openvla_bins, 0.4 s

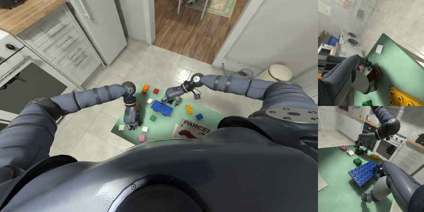R 61 -10 671, -21 64 74, -98 -11 -18, 53, tips 15 1 124, 15 96 125, 6 44 74, -10 40 66, -21 39 60. L -139 98 647, 34 50 80, 41 -84 35, 46, tips 15 -16 124, 24 -77 125, 6 -77 125, -10 -40 66, -21 -39 59. Base. Head -13 67. Camera 655, 0 -39 -92

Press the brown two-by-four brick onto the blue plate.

128 128 128 128 128 128 133 128 128 128 128 126 128 128 128 128 128 128 128 128 128 128 128 128 128 128 128 128 59 128 119 128 128 137 128 128 137 128 128 128 128 128 128 128 128 128 128 128 128
